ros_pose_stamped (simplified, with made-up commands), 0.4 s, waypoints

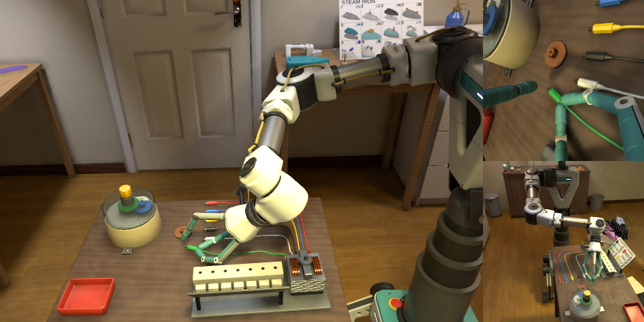R 672 102 8, 69 -17 -71, -68 17 -71, 27, tips 0 -47 199, 7 0 195, -6 0 195. Camera 506 773 719, 6 -83 -56, -100 -5 -4
pose: {position: {x: 0.6719, y: 0.1023, z: 0.0076}, orientation: {x: -0.569, y: 0.728, z: -0.303, w: 0.235}}
gripper: {position: 0.0271}
thumb: {thumb_x: 0.0000, thumb_y: -0.0466, thumb_z: 0.1994}
index: {index_x: 0.0069, index_y: 0.0001, index_z: 0.1953}
middle: {middle_x: -0.0063, middle_y: 0.0000, middle_z: 0.1951}

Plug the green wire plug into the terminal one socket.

pose: {position: {x: 0.6696, y: 0.1033, z: 0.0264}, orientation: {x: -0.567, y: 0.730, z: -0.302, w: 0.234}}
gripper: {position: 0.0265}
thumb: {thumb_x: 0.0000, thumb_y: -0.0467, thumb_z: 0.1994}
index: {index_x: -0.0053, index_y: -0.0007, index_z: 0.1911}
middle: {middle_x: 0.0069, middle_y: -0.0010, middle_z: 0.1901}
